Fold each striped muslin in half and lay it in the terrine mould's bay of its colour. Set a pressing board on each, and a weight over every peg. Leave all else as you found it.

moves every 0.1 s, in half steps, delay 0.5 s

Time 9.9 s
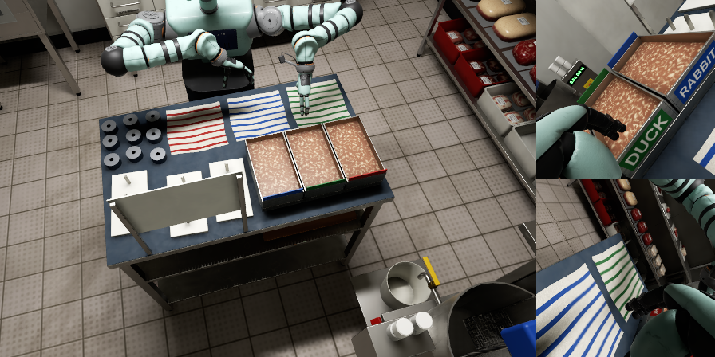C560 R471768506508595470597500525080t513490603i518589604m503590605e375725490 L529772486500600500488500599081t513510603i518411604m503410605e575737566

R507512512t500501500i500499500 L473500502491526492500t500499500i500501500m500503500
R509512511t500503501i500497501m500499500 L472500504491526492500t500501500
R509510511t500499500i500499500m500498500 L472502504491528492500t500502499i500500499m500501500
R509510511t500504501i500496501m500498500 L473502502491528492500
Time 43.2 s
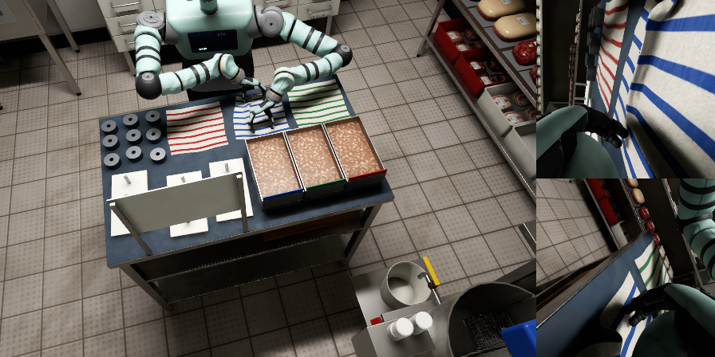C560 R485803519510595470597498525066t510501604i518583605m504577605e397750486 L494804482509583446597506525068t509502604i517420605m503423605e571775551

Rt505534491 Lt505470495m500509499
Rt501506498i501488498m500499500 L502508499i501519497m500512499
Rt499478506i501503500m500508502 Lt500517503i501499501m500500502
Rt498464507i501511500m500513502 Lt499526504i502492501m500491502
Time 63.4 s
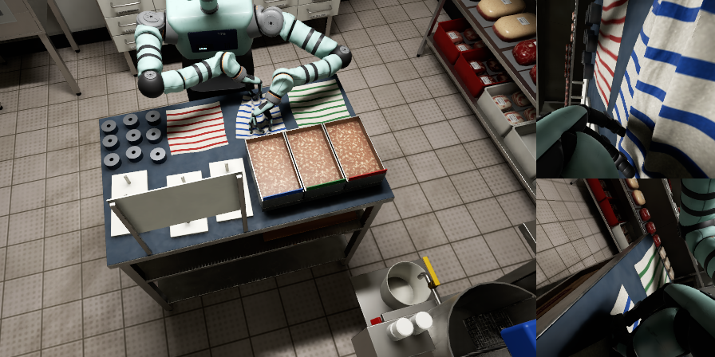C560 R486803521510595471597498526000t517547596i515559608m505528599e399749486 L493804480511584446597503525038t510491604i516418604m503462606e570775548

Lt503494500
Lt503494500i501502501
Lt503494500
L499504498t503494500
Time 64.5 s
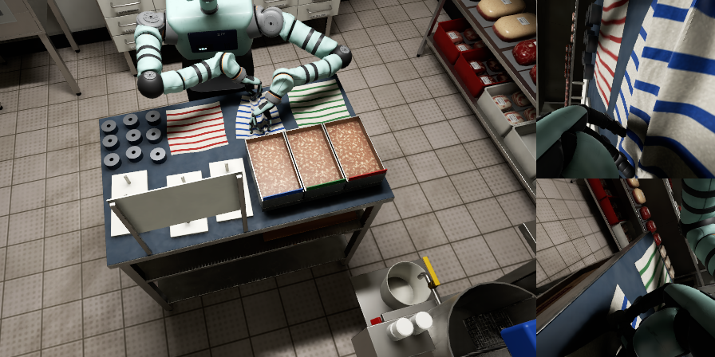C560 R485803520509595470597498525000t519550593i518556605m505525597e399749486 L493803480511584446597503525032t510485605i517418605m503462606e570774548

Lt503492500
L496504498t503491499
Lt503490499
Lt503491499
hold
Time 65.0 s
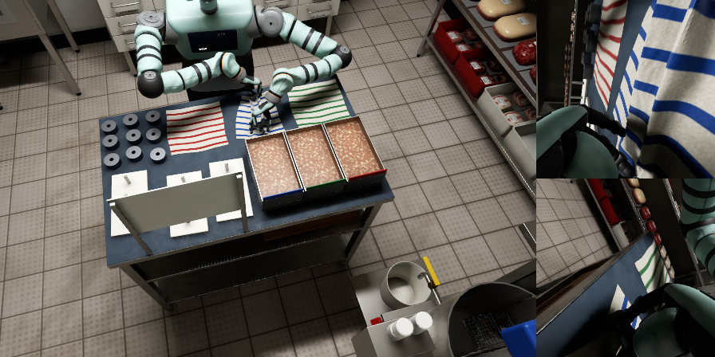C560 R485803520509595470597498525000t519550593i518556605m505525597e399749486 L493804480512584446597503525030t509483605i516417605m503462606e570774548

Lt503493500
hold
Rt498506497i498476490m500502502 Lt503506500i501526500m500488501
Rt496491507i499490498m498518509 Lt504514498i501524499m500475500
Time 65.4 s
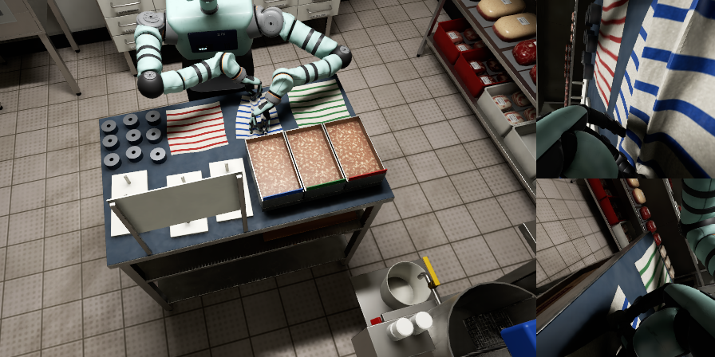C560 R485803520509595470597498525000t519550593i518556605m505525597e399749486 L493803480511584446597503525024t510476605i516418605m503462606e570774548

R495502503t493465514i498515503m498546512 L499504498t504521498i502519499m500467501
Rt493442510i498530500m498557506 L503504501t504526497i502508499m500473499
R500502500t497450503i500536498m500542500 Lt503530497i503497501m500479499
Rt499463494i500534493 Lt503529495i503487502m500482499
Rt501476492i499513496m501510497 L503504501t503522494i503484500m500486499
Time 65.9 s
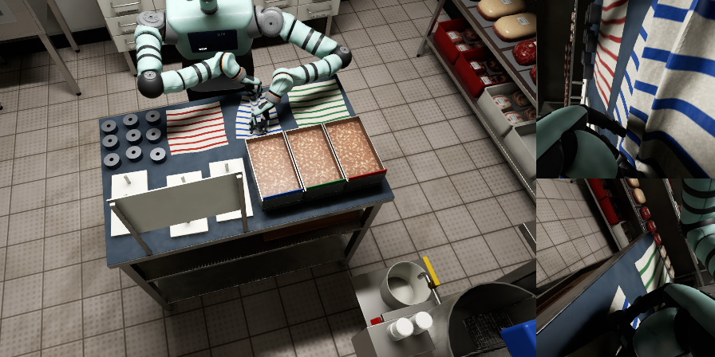C560 R485803520509595470597498525000t520550593i521555605m505526598e398748486 L493803480511584446597503525025t511477605i516423606m503456606e570775548

R497502499t501484494i499501500 L499504498t499502500i504482498
R495502499t500499500i500496502 Lt497494502i504483495
Rt500506503m500501500 Lt497492503i504484494
Rt500508503 L497504502i504487495
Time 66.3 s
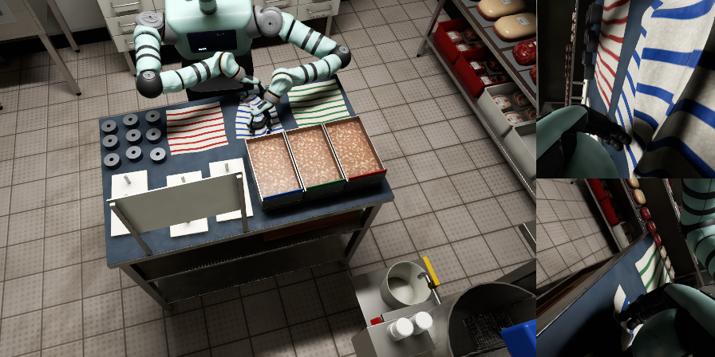C560 R485803520509595471597499526073t512498606i519585605m503583607e399748486 L493803479511584446597503525069t515508603i517430606m503422606e570774548

Rt500507502i500497501 Li503489495
R499500503t501505502
Rt501504502i500498501
R498502501 Lt501498501i502496498
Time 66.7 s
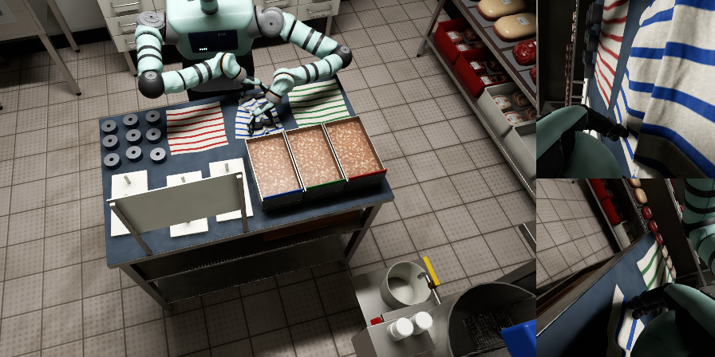C560 R485804520509595471597499526080t513483601i518592603m503589605e399749486 L493803479511584447597503525081t514514602i518415606m503411605e570774548

Rt501504501 Li501497499
Ri501498501
Rt502504501 Li500498499
Lt501497501i500501500
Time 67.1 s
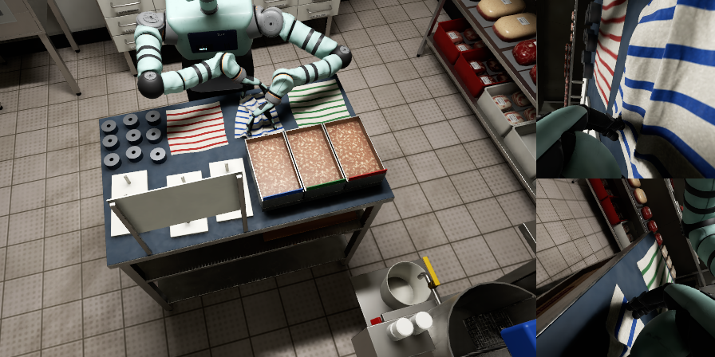C560 R485804520509595470597499526080t512488603i517590604m503590605e399749486 L493804479512584447597503525081t512512603i519407603m503411605e570774548

hold
R498500501t502504502i501497501 Li500503501
R498496501 L498494501
R498488501t503505501m500499500 L498488501t502496501i499505502
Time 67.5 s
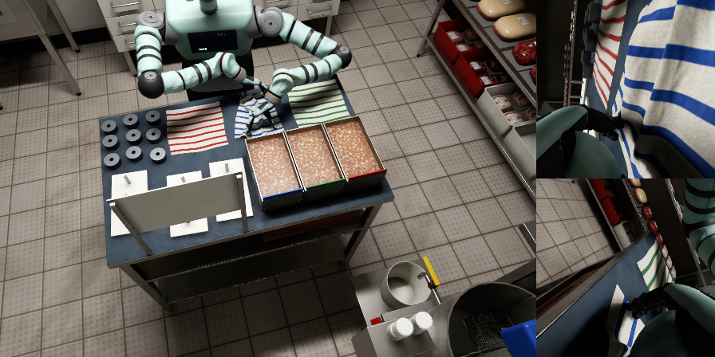C560 R485804520509595470597499526080t512489603i517590604m503590605e399749486 L493804479512584447597502525081t512511603i519406602m503411605e570774548

R497474502i500497501 L497478502t501497501i499504502
R497460502t500501500i500499500m500498500 L497468502t500499500i499504501m501501500
R497454502t499498500i500501500m500499500 L498462504t499501500i500502501
R496454500t498499500i499500500m500498500 L500462504503500501500t499499500i500503501m500503500
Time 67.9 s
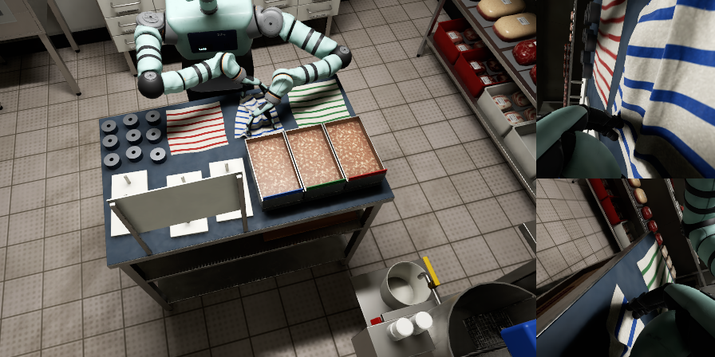C560 R485804520509595470597499526080t512490603i518589604m503590605e399748486 L493804479512584447597502525081t512511603i519407602m503411605e570774548

R494462497503500501500m500498500 L504466507504500500500
R489472493504500502500t499503500i500497500m500497500 L507474512507500500500t500497501i500504501m500504501
R482482489506500503500t500506501i500497501m500498500 L510484517510498501500t500494501i500504501
R480490489506500503500t500516502i500491502m500495501 L512488521512498500500t500485502i500508502m500504501
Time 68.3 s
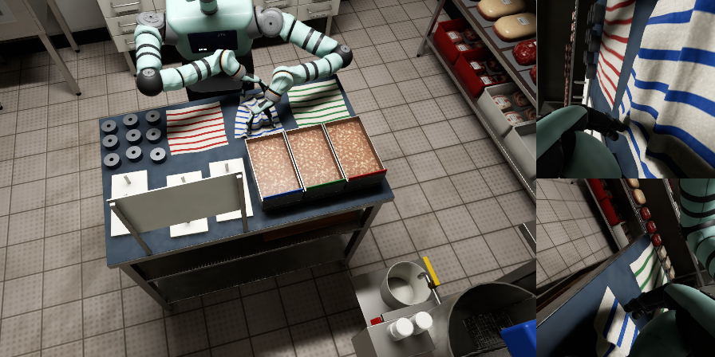C560 R485799520509595471597499526080t514494604i518586605m503589605e398744486 L493800479512584447597502525081t513508604i518411604m503411605e570771547

R478494485506502503500t500502500i500497500m500496500 L513490523514500501500t500497500i500503500m500500499
R478496485507502505500t500510501i500494501m500496500 L514492524516500500500t500490501i499507501m500504500
R479496487506500506500t500496499i500504499m500499500 L516492523514500501500t500504499i500497499m500501500
R478496485506500506500t500500499i500500499m500495500 L516492523514500501500t500501499i500500499m500505500
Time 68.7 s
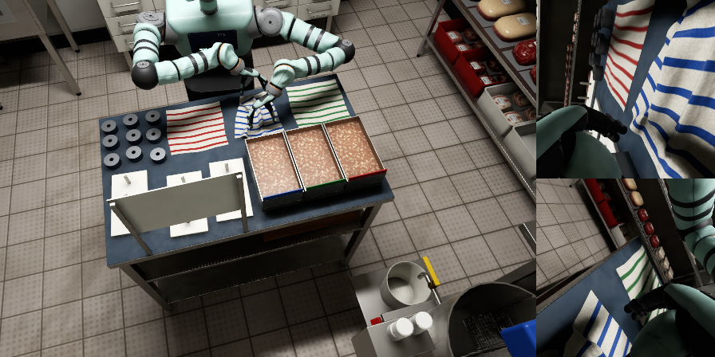C560 R483790519507596473597500526078t513495604i518584605m503586605e394737487 L495793481511586451597502525078t513506604i518415605m503415605e572764548

R478496485507500505500 L516492523513500499500m500504500
R478494485506500503500t500502499i500496499m500495500 L515492522513500499500t500499499i500502499m500505500
R479494487506500503500t500503500m500496500 L513492523516500500500t500497500i500503500m500505500
R479496487507500505500t500505500i500496500m500495500 L516492523516498500500t500496500i500504500m500505500
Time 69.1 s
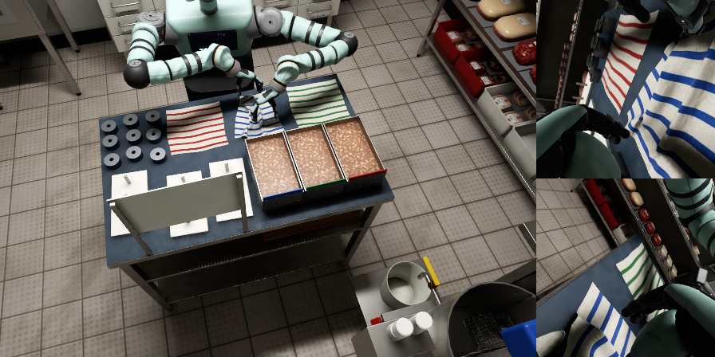C560 R479790515504597478597501525063t513504606i518579607m504581605e389736486 L498791487511591460597499526063t513496606i517422607m504418605e574758552

R478496485506502506500i500495500m500496500 L516492523514498501500t500496500i500505500m500505500
R478494485506502506500t500504500i500495500m500495500 L514492524514500501500t500496500m500505500
R478494485507500505500t500503500i500495500m500496500 L516494523514500501500t500496500i500504500m500505500
R479494487506500503500t500504500i500495500m500495500 L516494523513500499500t500496500i500505500m500505500
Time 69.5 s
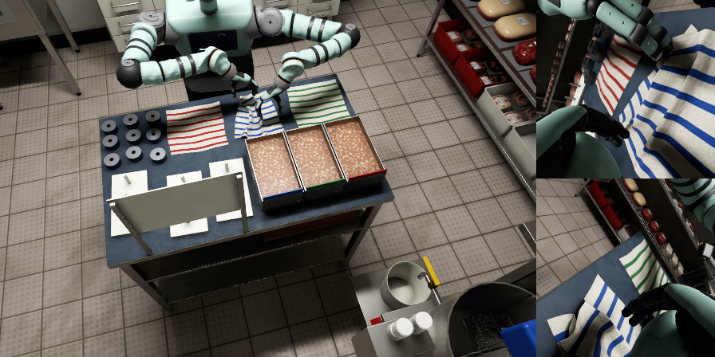C560 R474789512501599483597503525060t513504604i517577605m504576605e383736486 L502790492511595470597497526062t513498605i518422605m504423606e575753556

R478496485505500504500t500504500i500495500m500496500 L515492522513500499500t500496500m500504500
R478496485506500506500t500509499i500494499m500496499 L515492522514500501500t500496500i500505500m500505500
R478496485507500505500t501524495i500485498m500492498 L516492523516498500500t500496500i500505500
R479496487506500503500t500502500i500496500m500496500 L514492524514498501500t500496500i500505500m500504500
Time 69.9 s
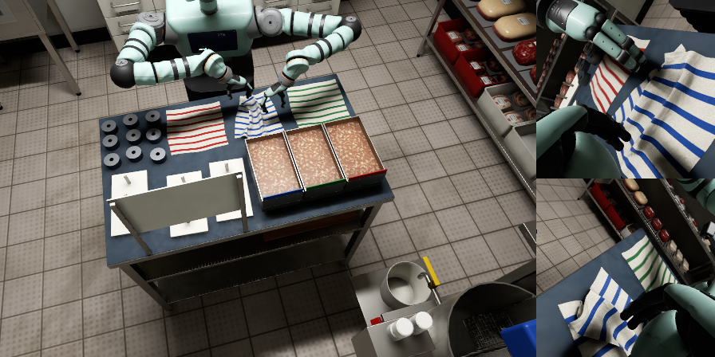C560 R470789509497599487597506524051t513508605i517572605m504571605e379736487 L505789496511597480596495526053t513494605i518427605m504429606e576749559

R480496489505502504500t500501500i500498500m500498500 L512494521512500500500t500496500i500505500
R483496491505502504500t500505499i500495499m500496499 L510494517511500498500t500496500m500502500
R487496494504500502500t500497501i500501501m500499501 L507494512509500499500t500496499i500503499m500502499
R491496496m500500501 L505496509t501483496i500512497m500507498
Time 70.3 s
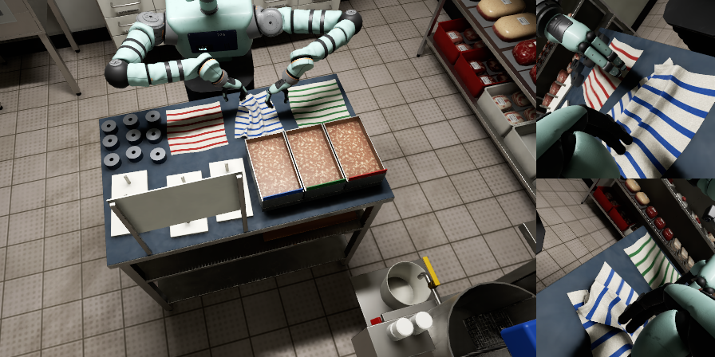C560 R465788505494600492596508525040t513513604i517566605m504566605e375737487 L509788501510599491596493526043t513489605i518432605m504434606e576745563

Lt500496499i500503499m500502499
Lt501488497i500507499m500504499
Lt499507502i500494502m500497501
hold
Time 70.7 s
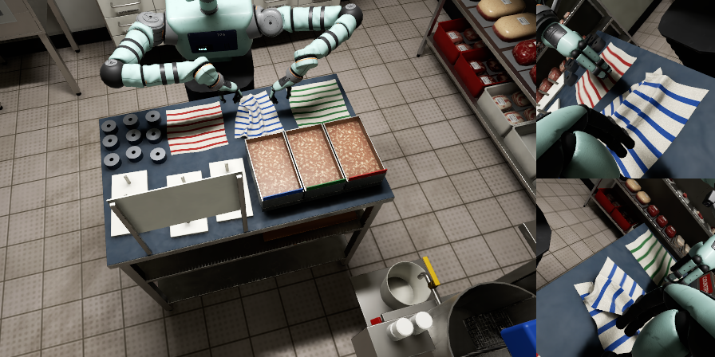C560 R461788502491600497596510525021t513525603i517557604m504560604e370737488 L512787506510599501596490525033t513484605i517439605m504439605e576741566

R499498503 L498498504
R502502503499500503500 L493502508502500499500
R505506509 L486506515501500497500
R511512515498500504500 L475514524500500496500
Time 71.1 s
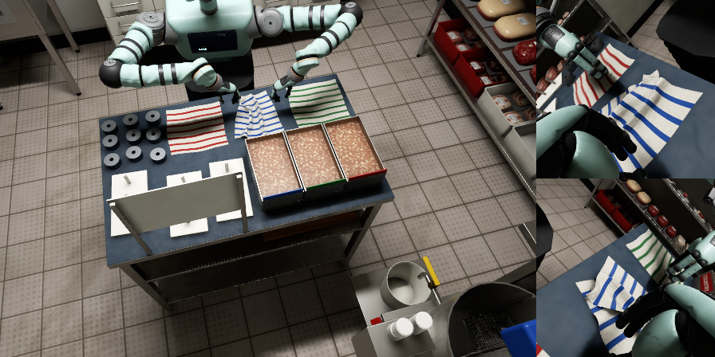C560 R460787502490600498596510525029t513519604i517560606m504560605e370737488 L513787507510599502596490525018t513474603i517445604m504442604e576740567

R517518518499500505500 L466520533501500495500
R520524519500500507500 L462526538503500494500
R517526518497500506500 L465528536503500494500
R511528515498500504500 L474528527501500495500
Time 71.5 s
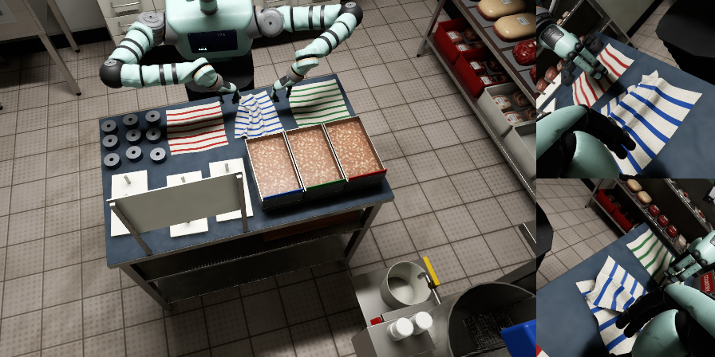C560 R461788502489599497596511525029t513518604i517560606m504560605e372737488 L512788508511599503596489525029t512481605i518440606m504440605e576741567

R506528510499500503500 L482526517
R500524504 L491520508
R499518503 L498516504
R499512503 L497512502
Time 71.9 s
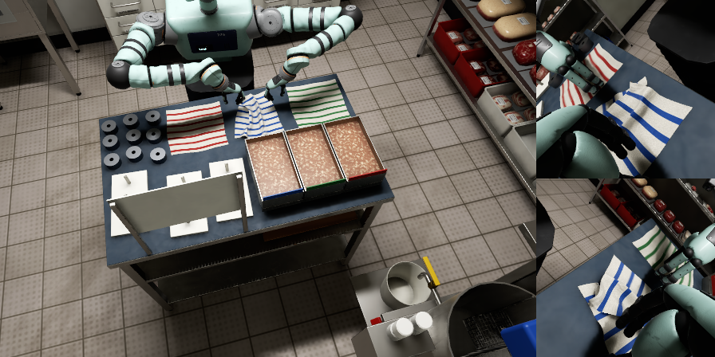C560 R464792505485599497596515525029t513518604i517560606m504560605e378738487 L506793514515599504596485525029t512481605i518440606m504440605e576743565

R497506502 L497506502
hold
R498498501
hold
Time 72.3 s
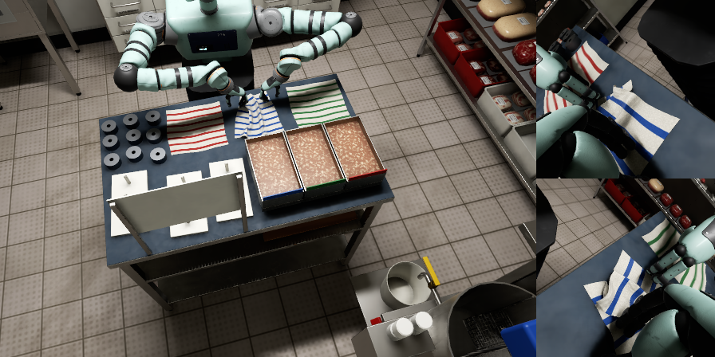C560 R466800507482598496595518525029t513518604i517560606m504560605e382741486 L502800518517598505595482525029t512481605i518440606m504440605e576748562

hold
hold
R498498504 L498498501
R498500504 L498500501
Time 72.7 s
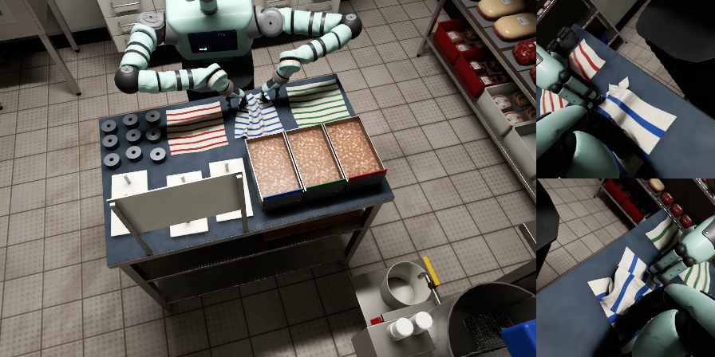C560 R466801507483598496595518525029t513518604i517560606m504560605e382742486 L502801518517598505595483525029t512481605i518440606m504440605e576749562

R498500501 L499502503
L499502503
R498498501
R497500502 L498502501
hold
R499500503
Li500498500
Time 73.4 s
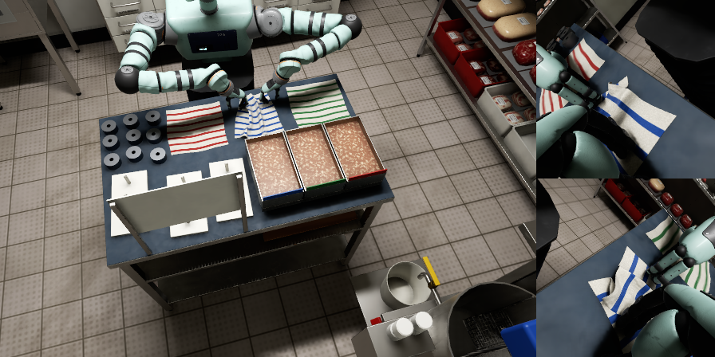C560 R466802507483598496595518525029t513518604i517560606m504560605e382742486 L502802518517598505595483525029t512481605i518440606m504440605e576749562

R498500501
hold
L499502503i501498500
R498500501
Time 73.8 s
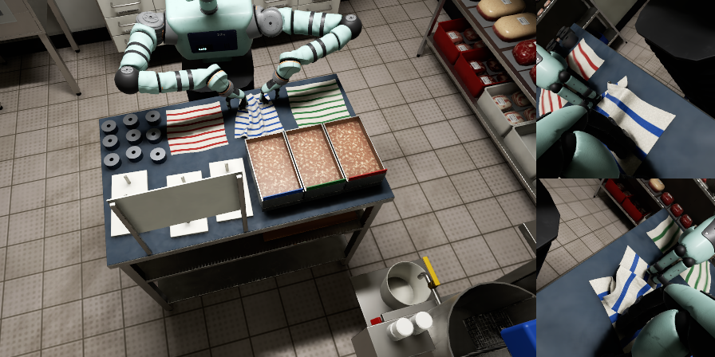C560 R466802507483598496595518525029t513518604i517560606m504560605e382742485 L502802518517599505595483525029t512481605i517441605m504440605e576749562

Ri501501500 Li501497501
Lm500499501
hold
Ri500502500 Lm499499501
R494500501 L504502502i501496501
R489500502 L506500503
R488500500 L509502504
R488502500 L509502504i500498500
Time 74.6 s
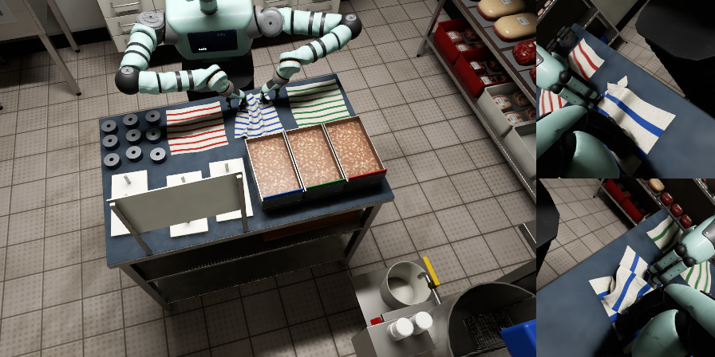C560 R466802507483598496595518525029t513518605i518560605m504560605e382743485 L502802518516599505595483525029t512482605i518441605m504440605e576749562

R488502500 L509502504
R488502500i500496500 L509502504i500502500m501500499
R487502501i500494500 L509502504i500505500
R486504499i500493499 L512502505i500507500
R487504498i500493499 L512502505i500509500
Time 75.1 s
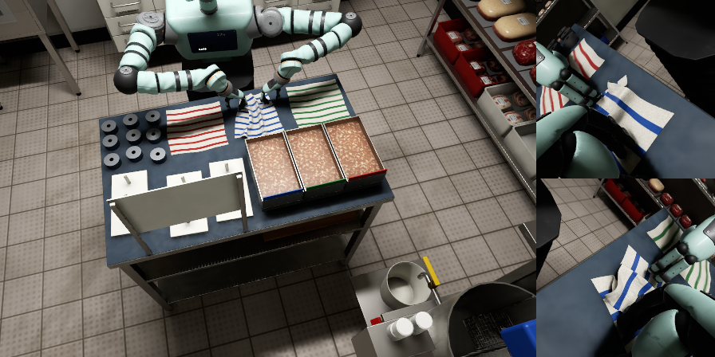C560 R465802507483598496595517525031t513518605i518564605m504560605e380743486 L503802518516599505595483525032t512482605i518436606m503439606e577747564

R488502500i500492499 L509502504i500510499
R488502500 L511502503i500511499
R488500500 L512502505i499510499
R488502500i500501500 L509500504i499507499
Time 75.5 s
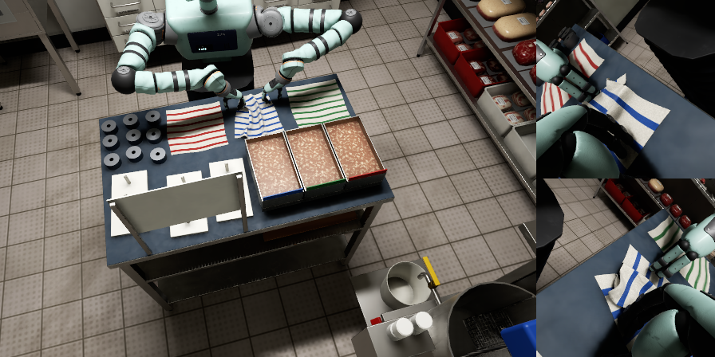C560 R463802507483599496595517525032t513518605i518565606m504560605e379743486 L505802518516599505595484525034t512482605i518432606m504439605e577746565

R487502501i500503501 L507498505
R486502499 L507500505i500501499m500501500
R486502499m500497500 L506500503i500496501
R487502498i500501500 L506500503i500494501
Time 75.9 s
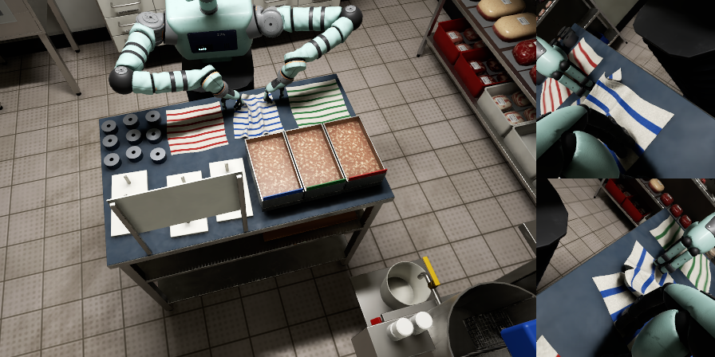C560 R461802507483599496595517525029t513518605i518558605m504562605e377743486 L507802518516599505595483525030t512482605i518439606m504439605e577743567

R488502500 L509500504m499502501
R488504500 L509502504
R487504498m500501500 L509502504i500498500m499502501
R486504499i500496499 L511504503m500503500
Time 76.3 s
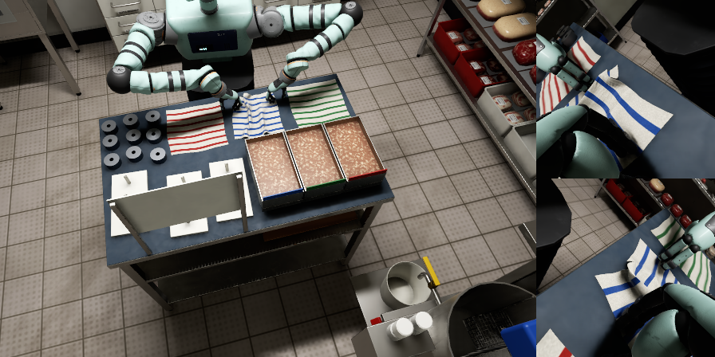C560 R460802506483599496595517525030t513518605i518560606m504562605e374743486 L509802519516599505595483525028t512482605i517445605m504438605e576741569

R486504499i500494499 L511502503i501499500m500504500
R488502500i500494499 L511502503i501500500
R490502499 L511502503m500505500
Ri500497500
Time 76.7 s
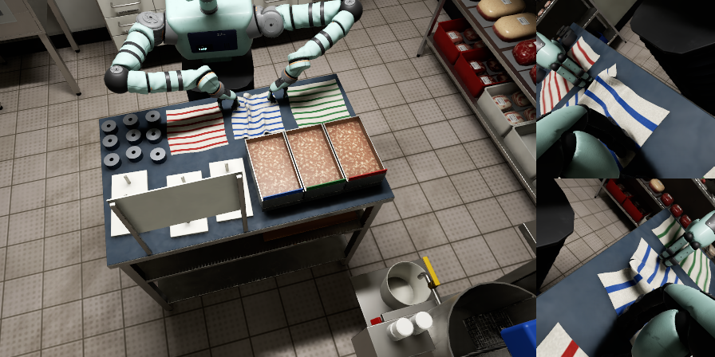C560 R458802506484599496595517525031t513518605i518564606m504560605e373743486 L510802519516599504595483525030t512482605i517439605m503438605e576738571

Li500501500
R498500501i500501501
Ri500502501 Lm500503499
Li500502500m500499500
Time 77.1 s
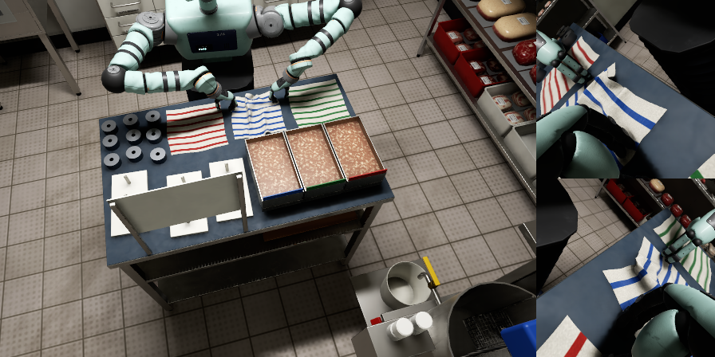C560 R455803506483599496595517525030t513518605i518561605m504561605e370743487 L512802520516599504595483525031t512482605i518438605m503438606e575736573

R498496501i500503500 Lm500497500
R498492501i500504500 Li500503500
R502486503i500502500
R505478509
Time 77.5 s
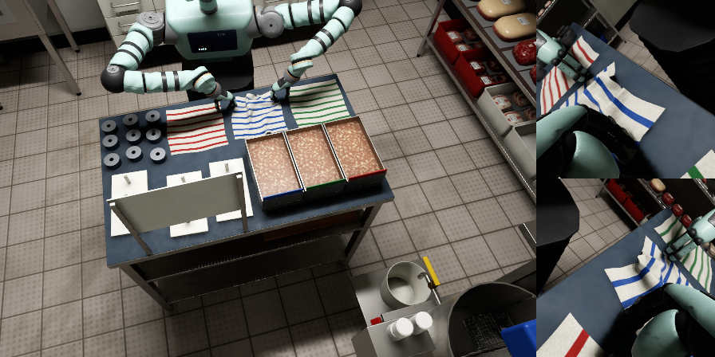C560 R455803505483598496595518525029t513518605i517558605m504561605e370743487 L513802520516599505595483525029t512482605i518438605m503443605e575735573

R513474515i500499500
R525476527 Li500503500
R534484538
R542492545 Li499504499
R538500543
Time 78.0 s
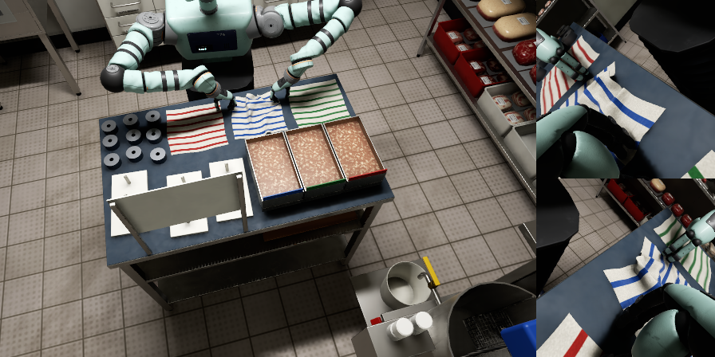C560 R455801506483598496595518525030t513518605i518561605m504561605e370742487 L513802520516599505595483525030t512482605i518438605m503440605e575735573

R529510534
R516516521 L502502503
R506518510 Li500499500
R500516504 Li501498501
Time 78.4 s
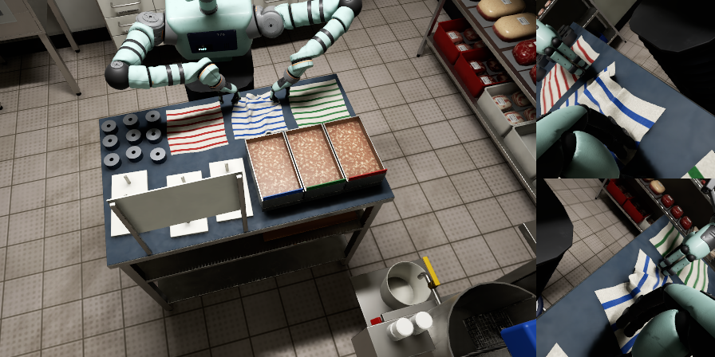C560 R461797512482598495595518525030t513518605i517561605m504561605e380737486 L513802520516599505595483525030t512482605i518438606m503440605e575735573

R498510501
R500504500 Li500498501
Li500497501
Lm501501501
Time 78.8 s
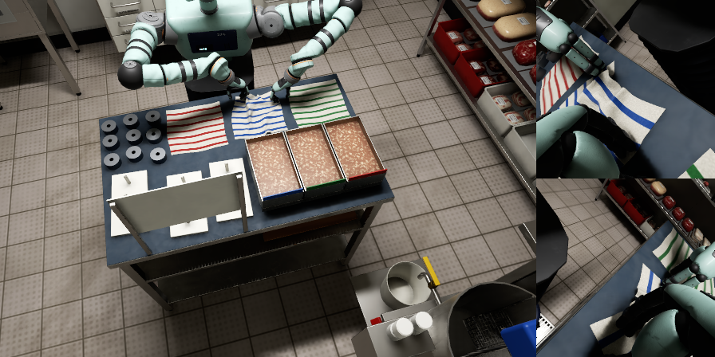C560 R467800518482598496595518525030t513518605i517561605m504561605e386739486 L513802520516599504595483525029t512482605i517442605m503439605e575735573

Li501496500
Lm501502500
R497500502 Li501496500
Lm500502500
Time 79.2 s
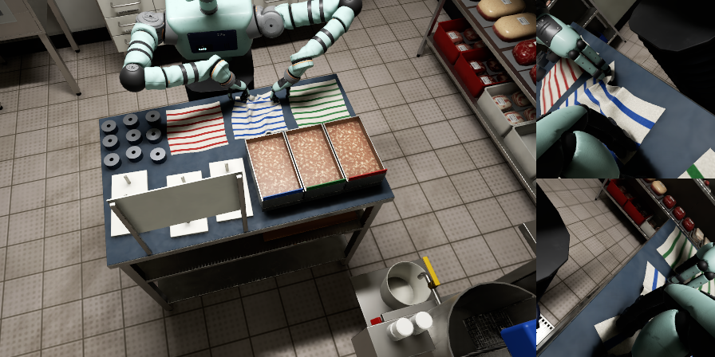C560 R467802518483598496595518525030t513518605i517561605m504561605e387740486 L513802520516599504595483525029t512482605i517442605m503439605e575734573

R499500503 Li500496501
L500504504
R498502501
hold
Ri501501500 Li500495501
hold
R496504500
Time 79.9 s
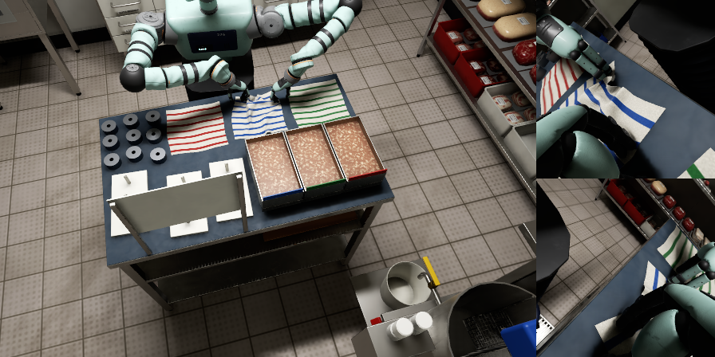C560 R467802518483598496595518525030t513518605i517560605m504561605e387740486 L513802520516599504595483525029t512482605i518441605m504439605e575735573

R491504501 Li501494501
R488502500i501502501 L501502502
R487502501
R487504501i501499501 Lm499500500
R484506500i500497500
R484506500i500495500 Lm499499500
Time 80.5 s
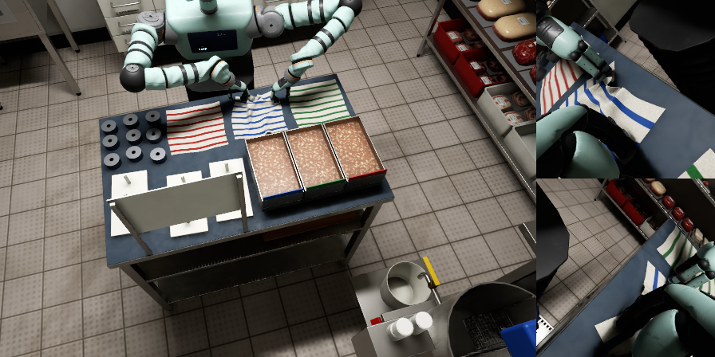C560 R467803518483598496595517525030t513518605i518560605m504561605e386741486 L513802520516599504595483525029t512482605i517440605m504440605e575735573

R484506500i501492499 Lm500499500
R484504500i501489499
R484504500i501488499
R486504499i500490499 Li500494501
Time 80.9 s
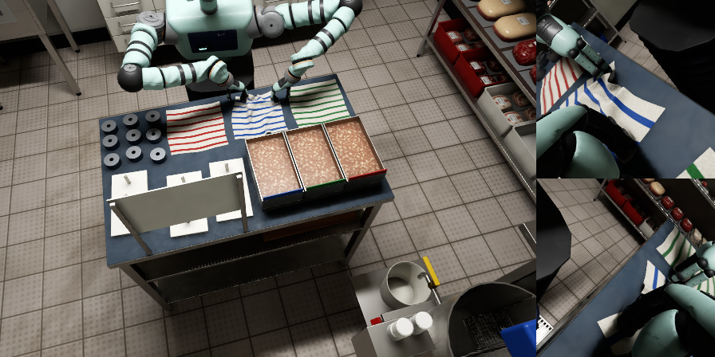C560 R466802518484599496596517524032t513518605i518566606m504561605e384741486 L513802520516599505595483525029t512482605i518440605m503440605e575735573

R487502498
R487502498 Lm500499500
R488502500 L499502503
R487504501i500504500
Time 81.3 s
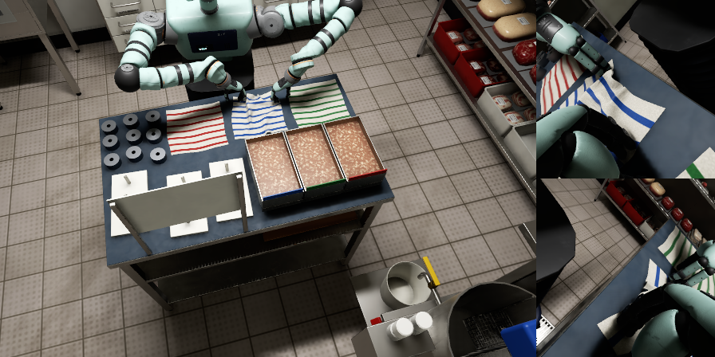C560 R463802518484599496595517525030t513518605i518561606m504561605e381741486 L513802520516599505595483525029t512482605i518440605m503440605e575735573

R486504499i500505501
R486504499m500497501
R486504499i500503500 Li501494501
R486506499m500496500
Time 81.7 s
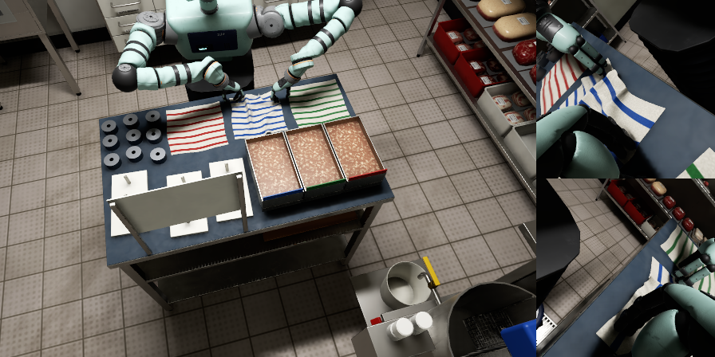C560 R461802517483598496595517525028t513518605i518555605m504562605e380741486 L513802520516599505595483525029t512482605i518440605m503440605e575735573

R485506497
R483504498i500499500m500496500
R483504498
R486506499i499494500m500501500
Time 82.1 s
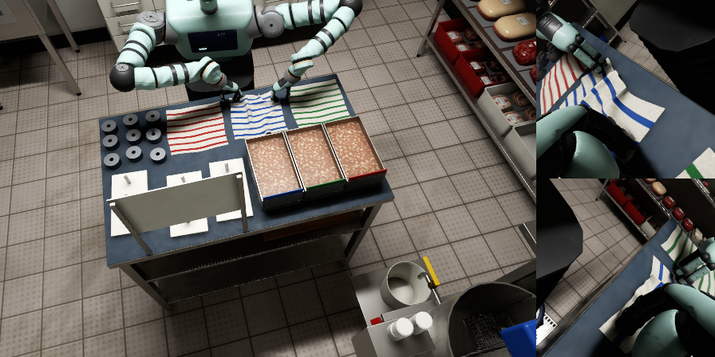C560 R459802517484599496595517525030t513518605i518560606m503562605e378741486 L513802520516599505595483525030t512482605i517440605m503439605e575735573

R486506499i499491500
R483504498i500489500
R483504498i500486499m500501500
R487504498i500487498
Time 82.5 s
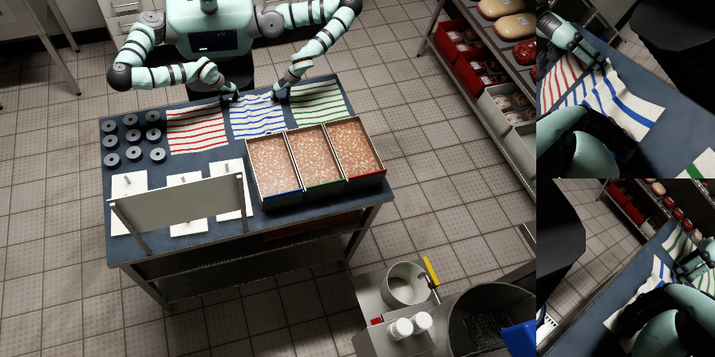C560 R457802517484599496595517525032t513518605i518567605m503559605e375741486 L513802520516599505595483525030t512482605i518440605m503439605e575735573

Ri500490498
hold
Ri500503501
Ri500506501
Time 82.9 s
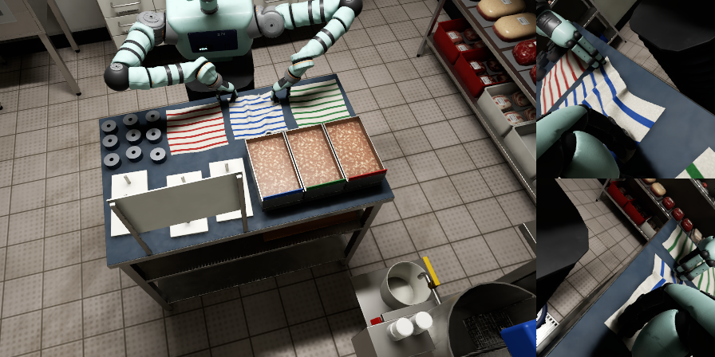C560 R455802516484599496595517525031t513518605i517563606m503560605e372741487 L513802520516599505595483525030t512482605i518440605m503439605e575735573

R497498502i500506501 L499500503t500501500i501492501
R497494502 L499496503
R501488502t500498500i500505500m500501500 L495490499t501502500i500491500m500498500
R506480503499500498500i500503500 L490482490i500492500
